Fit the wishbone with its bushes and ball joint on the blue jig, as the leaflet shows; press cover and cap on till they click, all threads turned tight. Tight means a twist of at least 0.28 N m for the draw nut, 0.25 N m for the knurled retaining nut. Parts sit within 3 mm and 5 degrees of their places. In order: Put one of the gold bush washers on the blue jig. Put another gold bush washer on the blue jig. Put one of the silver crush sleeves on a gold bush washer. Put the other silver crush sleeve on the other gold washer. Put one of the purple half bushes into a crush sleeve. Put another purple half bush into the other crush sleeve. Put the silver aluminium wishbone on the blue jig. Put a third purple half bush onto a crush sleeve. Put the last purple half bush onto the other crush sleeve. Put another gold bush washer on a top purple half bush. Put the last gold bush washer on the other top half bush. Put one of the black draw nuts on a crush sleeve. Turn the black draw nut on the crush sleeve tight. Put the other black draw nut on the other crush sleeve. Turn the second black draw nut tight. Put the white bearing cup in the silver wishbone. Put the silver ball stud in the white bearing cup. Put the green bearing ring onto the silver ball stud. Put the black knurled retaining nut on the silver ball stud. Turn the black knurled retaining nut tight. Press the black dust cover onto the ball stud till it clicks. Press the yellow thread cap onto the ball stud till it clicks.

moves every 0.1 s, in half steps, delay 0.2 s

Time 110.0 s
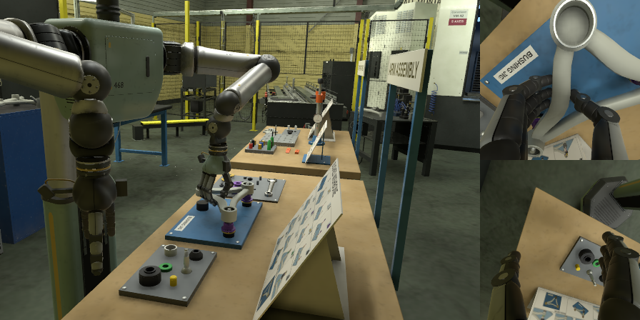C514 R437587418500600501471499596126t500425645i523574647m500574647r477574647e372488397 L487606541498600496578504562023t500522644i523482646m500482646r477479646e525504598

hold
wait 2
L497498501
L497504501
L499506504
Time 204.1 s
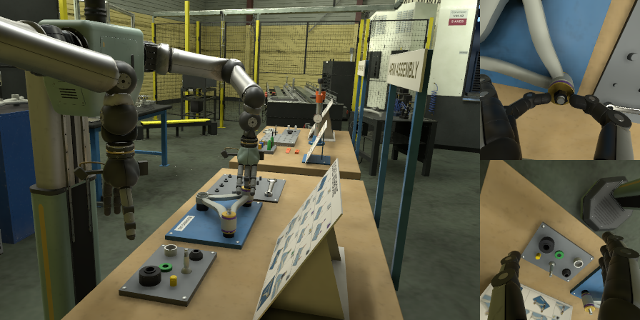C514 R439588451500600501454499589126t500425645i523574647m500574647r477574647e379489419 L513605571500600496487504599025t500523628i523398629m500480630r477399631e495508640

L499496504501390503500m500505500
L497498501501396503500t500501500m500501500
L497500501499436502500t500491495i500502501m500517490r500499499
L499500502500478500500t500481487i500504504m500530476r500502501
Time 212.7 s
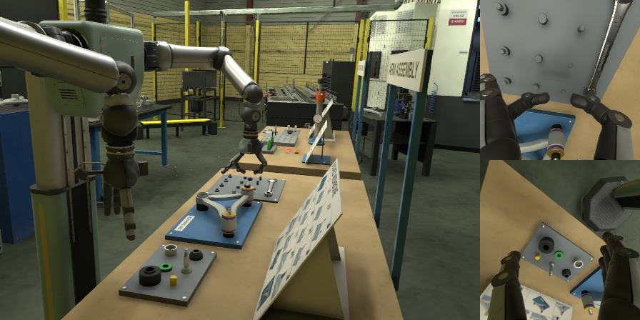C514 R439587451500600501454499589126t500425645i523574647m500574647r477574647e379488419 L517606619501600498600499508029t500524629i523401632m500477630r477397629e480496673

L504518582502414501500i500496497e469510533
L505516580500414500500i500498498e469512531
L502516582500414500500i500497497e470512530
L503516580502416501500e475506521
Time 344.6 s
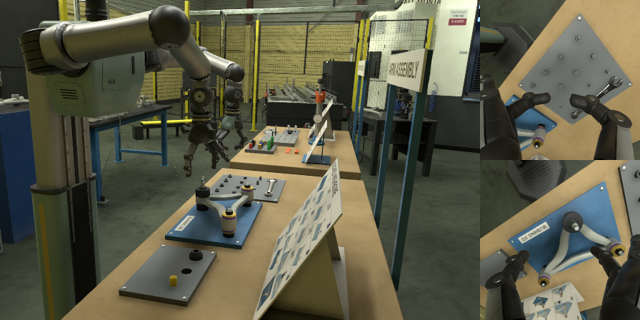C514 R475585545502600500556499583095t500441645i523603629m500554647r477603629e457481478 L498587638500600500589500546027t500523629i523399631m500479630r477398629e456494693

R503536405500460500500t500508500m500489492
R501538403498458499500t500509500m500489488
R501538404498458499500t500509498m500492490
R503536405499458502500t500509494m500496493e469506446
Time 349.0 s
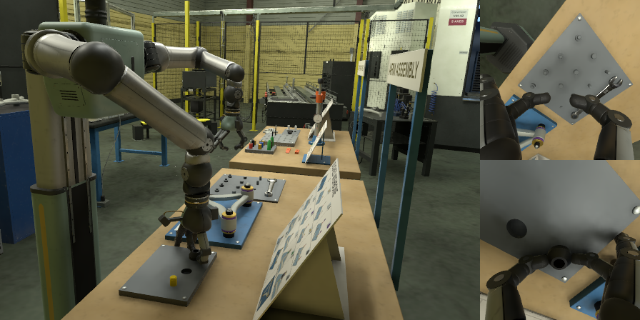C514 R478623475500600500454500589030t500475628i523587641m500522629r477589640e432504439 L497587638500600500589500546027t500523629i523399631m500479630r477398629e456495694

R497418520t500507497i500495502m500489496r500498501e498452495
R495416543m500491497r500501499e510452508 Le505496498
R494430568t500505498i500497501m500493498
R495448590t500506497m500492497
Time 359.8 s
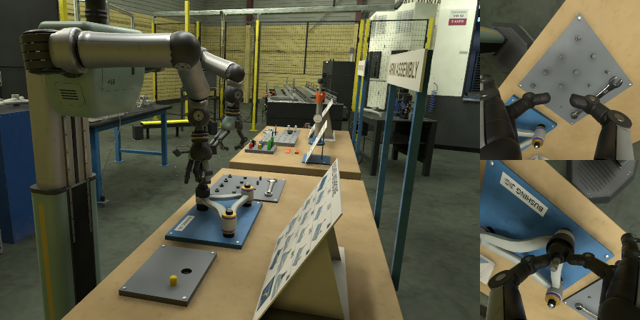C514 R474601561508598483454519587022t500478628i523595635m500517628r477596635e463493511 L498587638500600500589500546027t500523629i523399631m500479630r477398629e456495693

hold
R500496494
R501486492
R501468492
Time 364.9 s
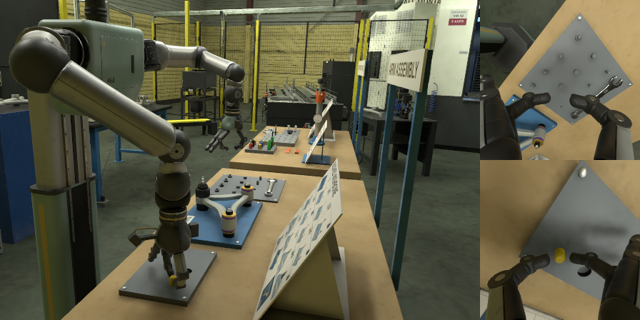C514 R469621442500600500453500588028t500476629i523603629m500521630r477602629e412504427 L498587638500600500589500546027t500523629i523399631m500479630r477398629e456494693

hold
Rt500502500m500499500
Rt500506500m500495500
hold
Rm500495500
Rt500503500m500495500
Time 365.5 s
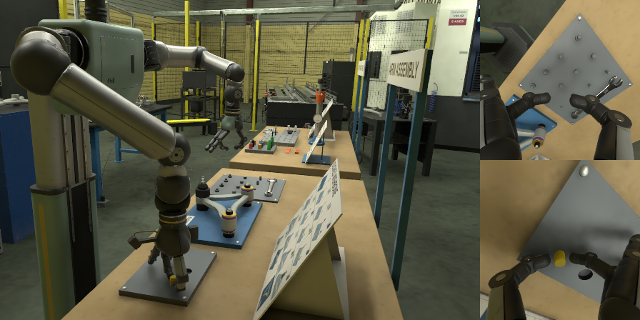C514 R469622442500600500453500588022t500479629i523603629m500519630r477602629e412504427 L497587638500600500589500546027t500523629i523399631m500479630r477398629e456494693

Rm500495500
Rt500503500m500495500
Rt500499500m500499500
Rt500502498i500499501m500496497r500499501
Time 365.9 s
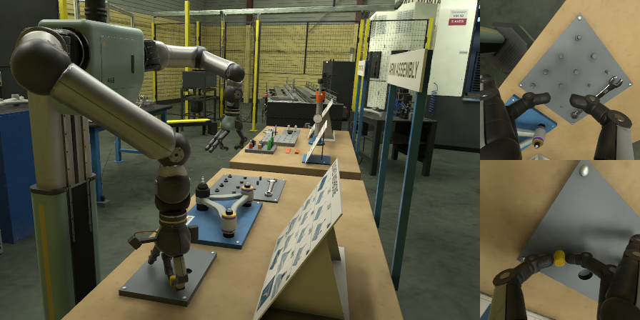C514 R469622442500600500453500588013t500482629i523603629m500513631r477602629e412504427 L497587638500600500589500546027t500523629i523399631m500479630r477398629e456494693

Rt500505497i500496504m500492495r500494505
Rt500507496i500492506m500489494
Ri500493506r500494505
Rt500507497i500494505m500489495r500494505
Ri500493505r500493505
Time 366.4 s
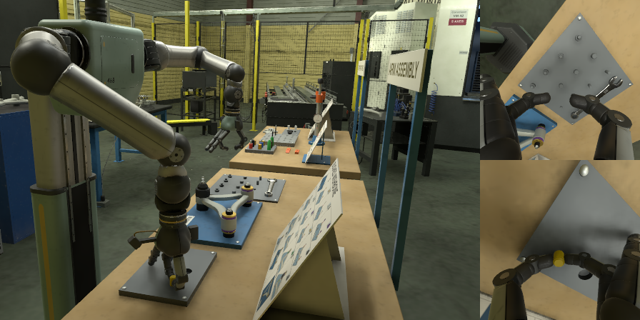C514 R469622442500600500453500589011t500483628i523597634m500512629r477597633e412504427 L497587638500600500589500546027t500523629i523399631m500479630r477398629e456494693

Rt500507497
R498496499r500494504
R498482499i500493504r500493504
R499464502i500493504r500493504
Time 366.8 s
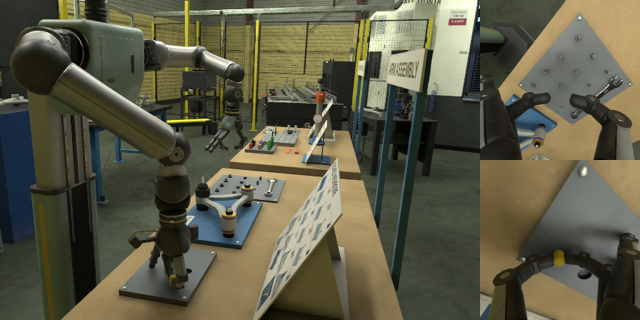C514 R468621443500600500453500588011t500484628i523593637m500512630r477593637e412504427 L497587638500600500589500546027t500523629i523399631m500479630r477398629e456494693

R500454513i500493504r500493504
R499456527i500493504r500493504
R499462555
R500466581
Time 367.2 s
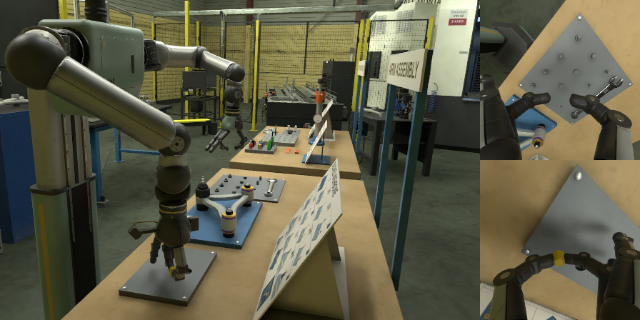C514 R469614444500600500453500589011t500484628i523585642m500512630r477585642e410500426 L497587638500600500589500546027t500523629i523399631m500479630r477398629e456494693

R503470597e544490520
R503472603e549488524
R502472605e556492529
R501472603 Le503500497
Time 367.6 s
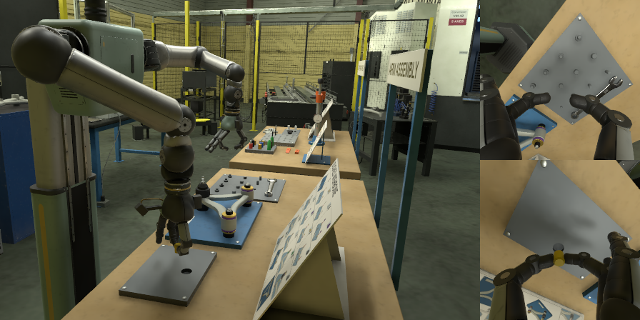C514 R470607462500600500453501588011t500484628i523581644m500512630r477581644e417498429 L497587638500600500589500546027t500523629i523399631m500479630r477398629e456494693

R500472604
R502472605
R499476602
R501472603
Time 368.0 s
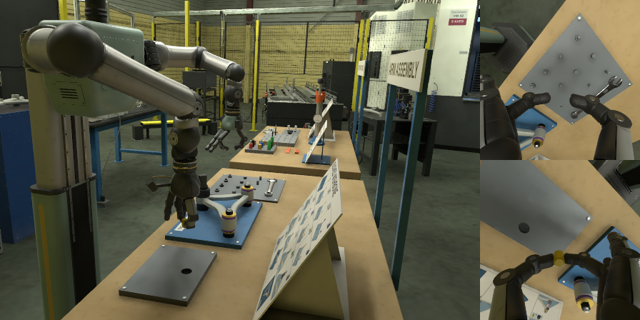C514 R471601485500600499454501589011t500484628i523581644m500512630r477581644e430496437 L498587638500600500589500546027t500523629i523399631m500479630r477398629e456494693

R501472603502500501500
R501472603e564470575
R501472603e564468583
R502472601e557476584
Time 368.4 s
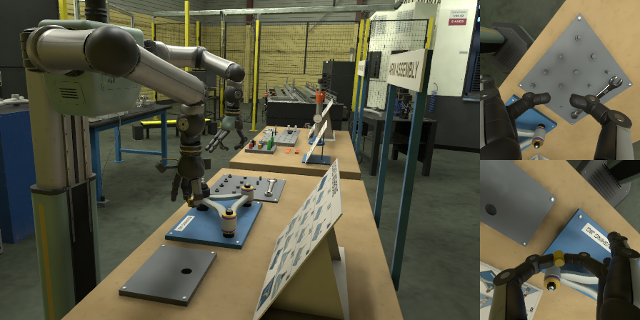C514 R471596508500600500454500589011t500484628i523580644m500512630r477580644e443494451 L498587638500600500589500546027t500523629i523399631m500479630r477398629e456495693

R501472603e552466591
R502472601e545468593
R500472600e537476592
R499472602e531468596
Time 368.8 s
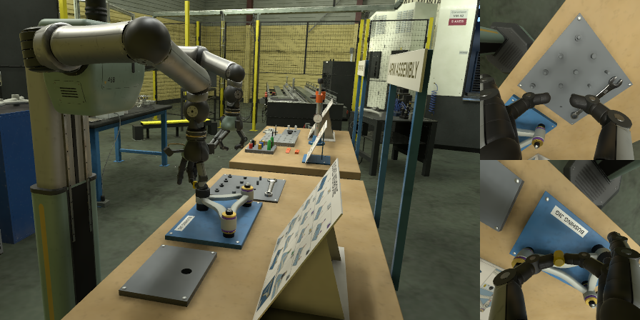C514 R473590531500600500454500589010t500484628i523580644m500512630r477580644e455487470 L498587638500600500589500546027t500523629i523399631m500479630r477398629e456494693

R501474596e524470592
R501478585e517486581
R500488564e512500562
R498500540
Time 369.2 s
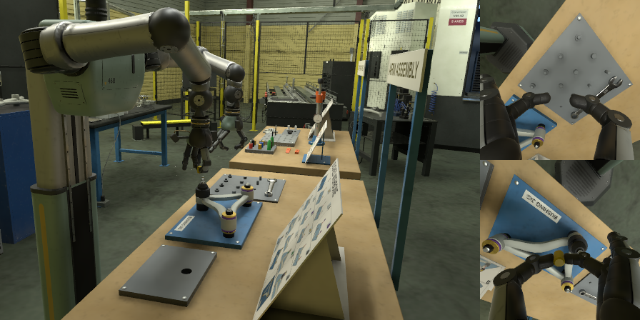C514 R473584552500600500454500589011t500484628i523580644m500512630r477580644e460481489 L498587638500600500589500546027t500523629i523399631m500479630r477398629e456494693

R498512518
R498516506
R498512499
R498504499
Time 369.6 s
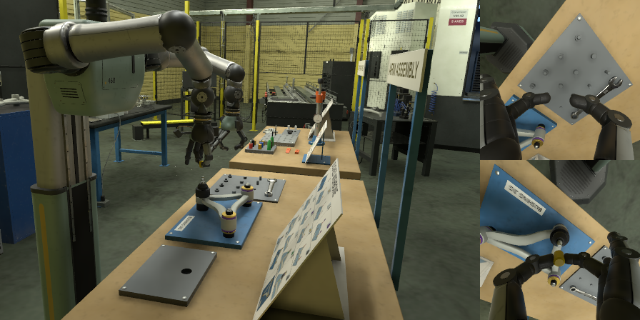C514 R474585561500600500454500589011t500484628i523580644m500512630r477580644e462483495 L498587638500600500589500546027t500523629i523399631m500479630r477398629e456494693

hold
Ri500499500m500488493r500499500
R496500499
hold
Ri500498501r500498501
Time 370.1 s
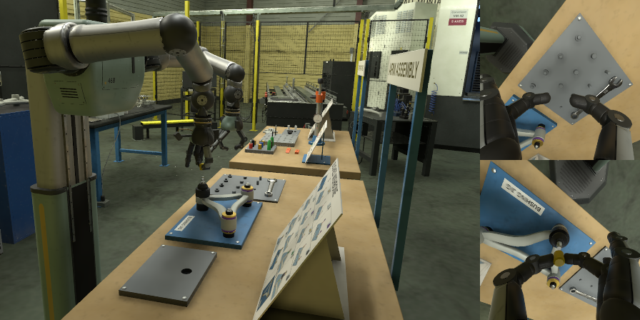C514 R474587561500600500454500589010t500484628i523580645m500512630r477580645e462484495 L498587638500600500589500546027t500523629i523399631m500479630r477398629e456494693

hold
hold
R497498497
hold
hold
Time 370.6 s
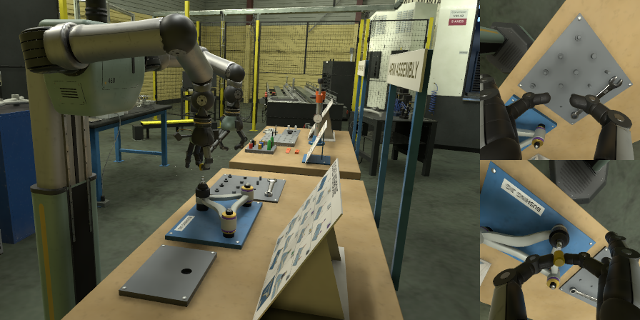C514 R474587561500600500454500589010t500484628i523578645m500512630r477578645e462484495 L498587638500600500589500546027t500523629i523399631m500479630r477398629e456494693

hold
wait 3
R500508500503502503500
R501518503505502504500
R502522501505500504500
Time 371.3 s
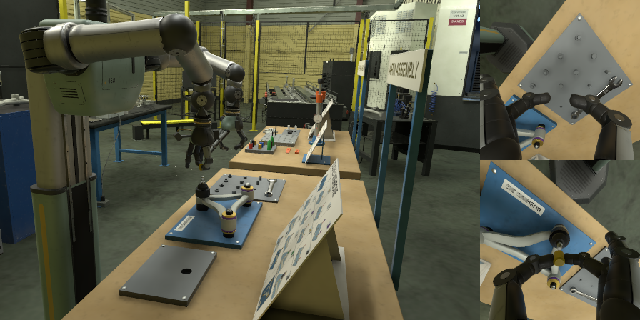C514 R474587561499600501454499589010t500484628i523577645m500512630r477577645e462485494 L497587638500600500589500546027t500523629i523399631m500479630r477398629e456494693

R500518500
R498512499
hold
R496500499
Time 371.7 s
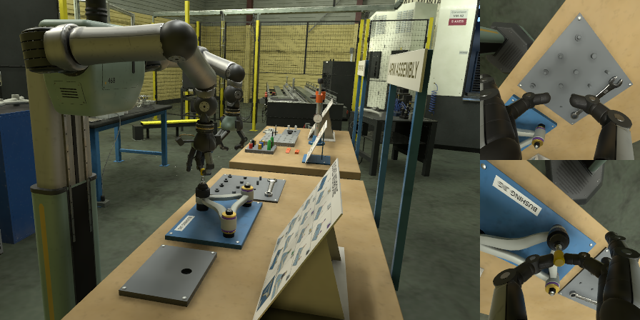C514 R475592561497600503454496589010t500484628i523577645m500512630r477577645e462488494 L498587638500600500589500546027t500523629i523399631m500479630r477398629e456494693

hold
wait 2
R498500499
R498502499
R498504499
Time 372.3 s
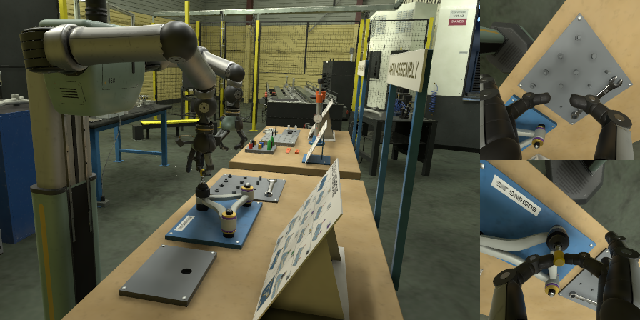C514 R474592561497600503454496589010t500484628i523577645m500512630r477577645e462488494 L498587638500600500589500546027t500523629i523399631m500479630r477398629e456494693

R496504499
R497504497
R497504497
R498504499
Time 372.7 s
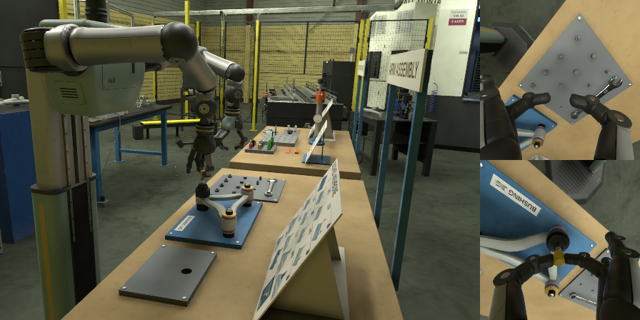C514 R474593561497600503454496589010t500484628i523577645m500512630r477577645e462489494 L498587638500600500589500546027t500523629i523399631m500479630r477398629e456494693

R498504499
R496502499
hold
hold
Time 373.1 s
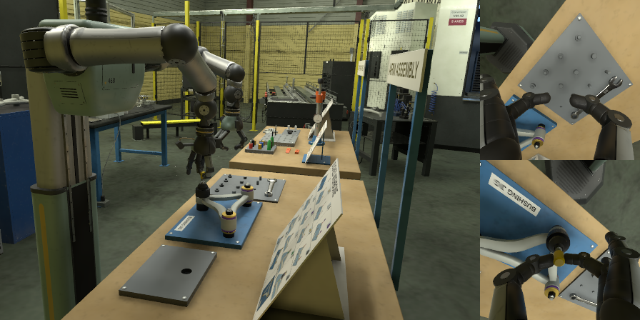C514 R475594561497600503454496589010t500484628i523577645m500512630r477577645e462490494 L498587638500600500589500546027t500523629i523399631m500479630r477398629e456494693

hold
R498500499t500513493i500504498m500478485r500504498
R498504499t500521486i500505497m500468471r500505497
R496506499t500526481i500503498m500464463r500503499
R496506499i500499500m500464462r500499500
R497506497t500527480m500463461r500497501
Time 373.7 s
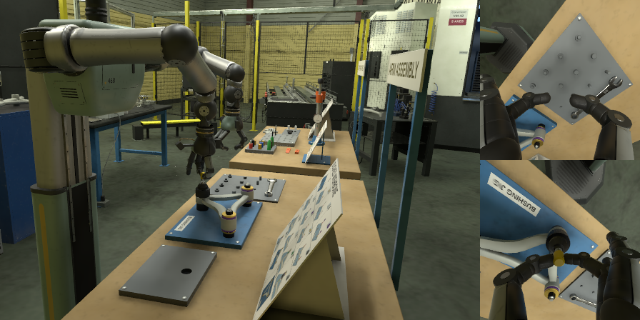C514 R475595561497600503454496589010t500484628i523581644m500512630r477581644e462491495 L498587638500600500589500546027t500523629i523399631m500479630r477398629e456494693

R499506497i500498501r500497501
R498506499t500526479i500498501m500462460
R498506499
R496508499
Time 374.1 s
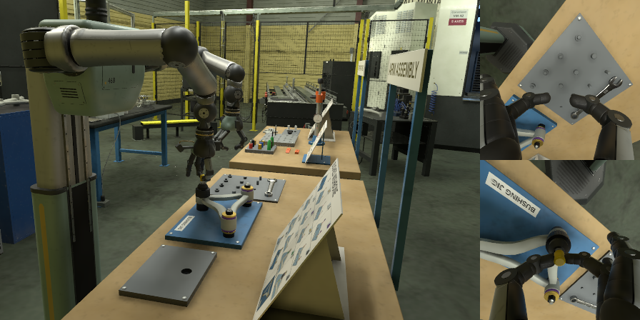C514 R475597561497600503454496589010t500485629i523579644m500513631r477578644e462492495 L498587638500600500589500546027t500523629i523399631m500479630r477398629e456494693

R496512499
hold
R498498499
hold
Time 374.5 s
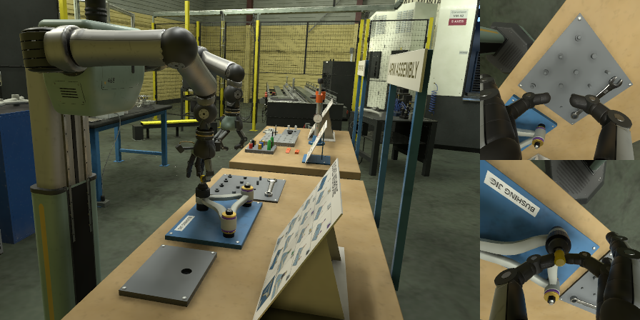C514 R475597561497600503454496589010t500485629i523578645m500513631r477578645e462492495 L497587638500600500589500546027t500523629i523399631m500479630r477398629e456494693

R498500499
hold
hold
hold
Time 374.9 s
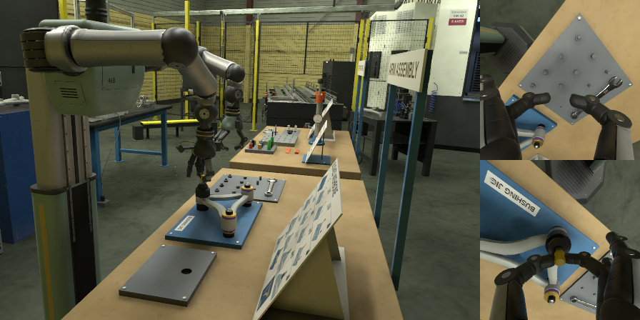C514 R475597561497600503454496589010t500485629i523578645m500513631r477578645e462492495 L498587638500600500589500546027t500523629i523399631m500479630r477398629e456494693

R496500499
hold
R496500499
hold
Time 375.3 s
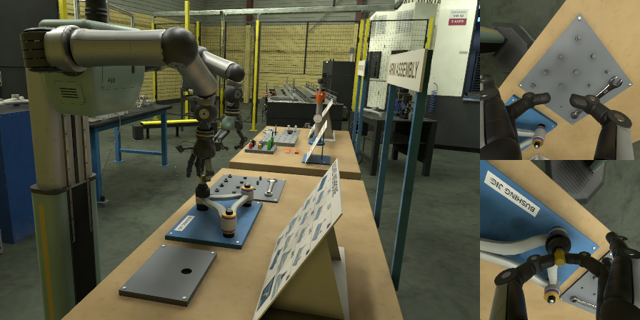C514 R475597561497600503454496589010t500485629i523578645m500513631r477578645e462492495 L498587638500600500589500546027t500523629i523399631m500479630r477398629e456494693

hold
Rt500514491m500475482
Rt500500499m500499500
Rt500499500
Rm500501500
Rt500499500
Rt500499500m500501500
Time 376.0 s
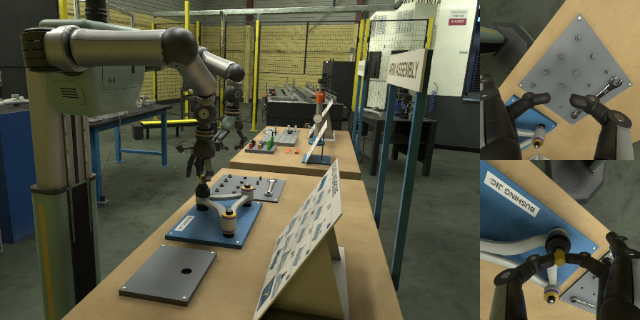C514 R475597561497600503454496589013t500483629i523578645m500514631r477578645e462492495 L498587638500600500589500546027t500523629i523399631m500479630r477398629e456494693

Rt500495500i500502499m500504500r500502499
Rt500492500i500512494m500508499r500512494
Rt500493500i500517491m500506499r500517491
Rt500498500i500516490m500503499r500516490
Ri500511492r500511492
Ri500504496m500499500r500507494
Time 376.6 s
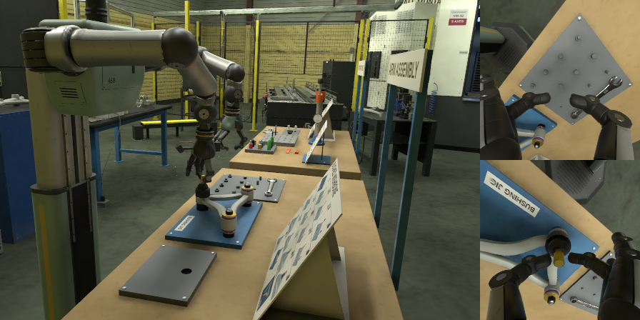C514 R475597561497600503454496589026t500477629i523592638m500521631r477592638e462492495 L498587638500600500589500546027t500523629i523399631m500479630r477398629e456494693

R497486497r500508493
R496466494
R494456483r500504496
R486460463i500505496r500504497
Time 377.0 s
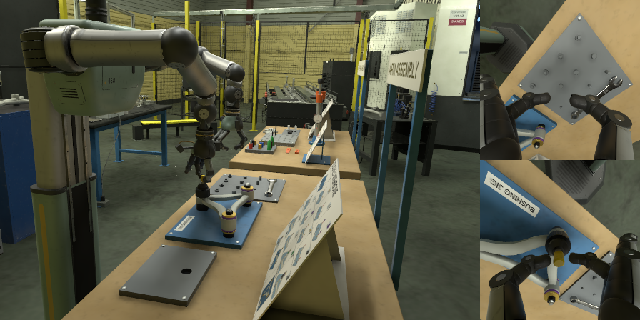C514 R474595561497600503454496589025t500478629i523595636m500520631r477599632e462490494 L498587638500600500589500546027t500523629i523399631m500479630r477398629e456494693

R480474437
R473488416r500503497
R468496401498500499500i500504497r500501499e473486416
R467498398i500504496e467486416
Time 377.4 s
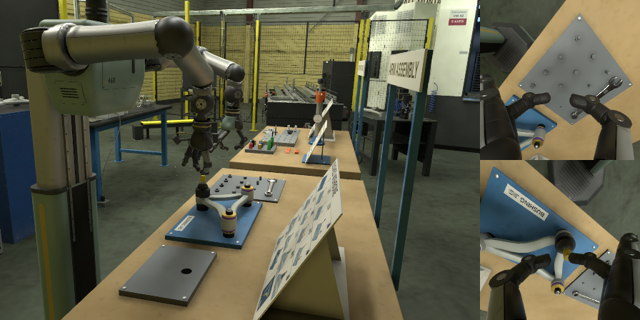C514 R472588551498600503454496589025t500478629i523597634m500520631r477602629e459486481 L498587638500600500589500546027t500523629i523399631m500479630r477398629e456494693

R467498398i500504496e459488413
R466498400
R467498398
R467500398498500499500
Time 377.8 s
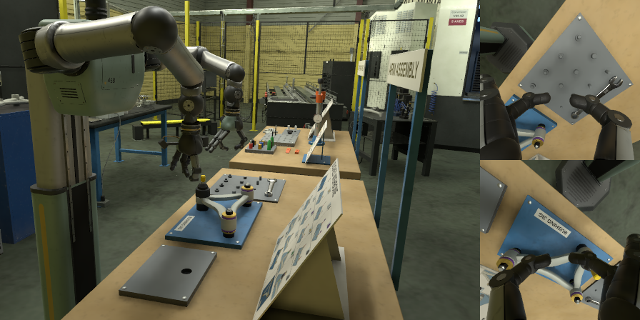C514 R465588529498600503454497589025t500478629i523601630m500520631r477603629e450483461 L498587638500600500589500546027t500523629i523399631m500479630r477398629e456494693

R467498397
R467498398e427490427
R469498399498500499500
R469498399
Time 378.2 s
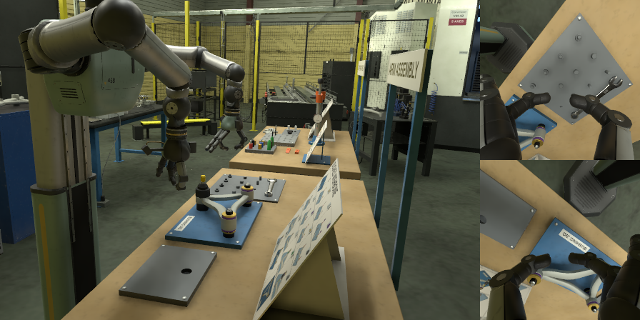C514 R458588507499600502454497589025t500478629i523602629m500520631r477603629e434482442 L498587638500600500589500546027t500523629i523399631m500479630r477398629e456494693

R467498398
R467498398
R467498398498500499500e404504454
R467500398e400506459
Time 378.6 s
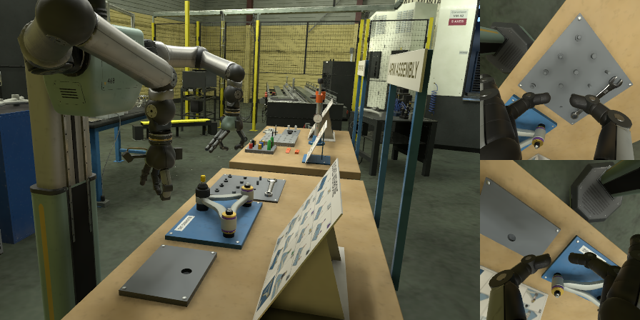C514 R451587485499600502454498589025t500478629i523602629m500520631r477603629e413483428 L498587638500600500589500546027t500523629i523399631m500479630r477398629e456494693

R469500399498500499500e403514469
R470498400e404518476
R470498402498500499500e405520480
R468498406e415524488
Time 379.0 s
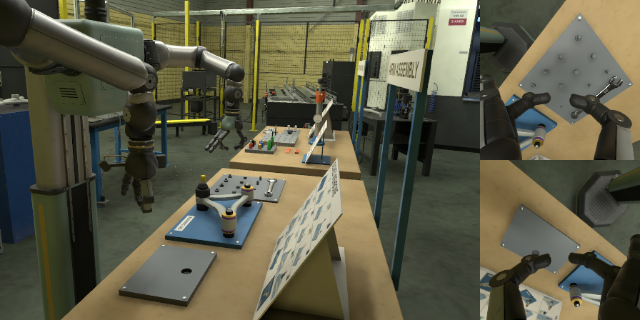C514 R444587463499600501454499589025t500478629i523602629m500520631r477603629e390485421 L497587638500600500589500546027t500523629i523399631m500479630r477398629e456494693

R473498416e436520496
R479500439498500499500
R488498464
R495498485
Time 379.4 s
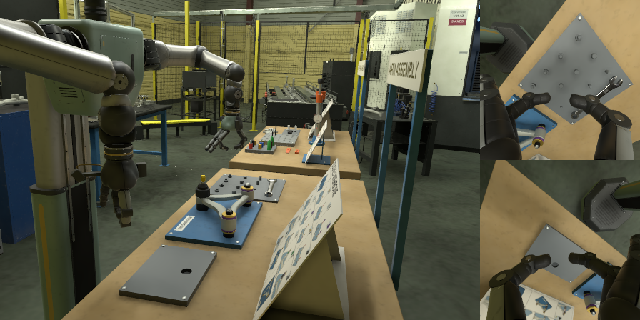C514 R438587444500600501454499589025t500478629i523602629m500520631r477603629e374490419 L497587638500600500589500546027t500523629i523399631m500479630r477398629e456494693

hold
hold
R497498501
hold
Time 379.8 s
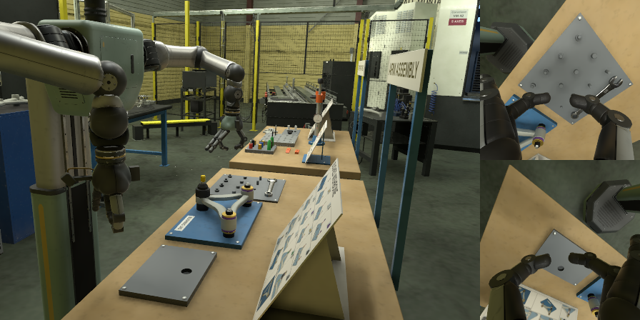C514 R437587441500600501454500589025t500478629i523602629m500520631r477603629e372491419 L498587638500600500589500546027t500523629i523399631m500479630r477398629e456494693

hold
hold
R499498502
hold
hold
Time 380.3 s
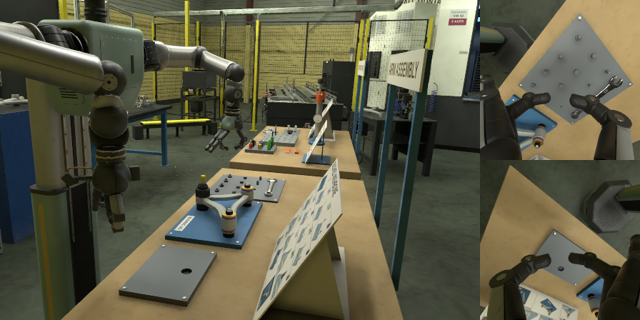C514 R437587441500600500454500589025t500478629i523602629m500520631r477603629e372491419 L497587638500600500589500546027t500523629i523399631m500479630r477398629e456494693

hold
hold
hold
hold
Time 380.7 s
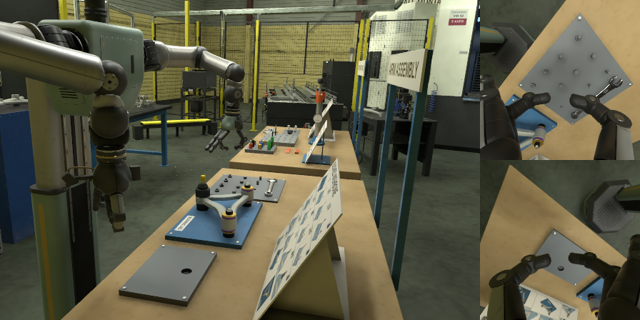C514 R437587441500600500454500589025t500478629i523602629m500520631r477603629e372491419 L497587638500600500589500546027t500523629i523399631m500479630r477398629e456494693

hold
hold
hold
hold
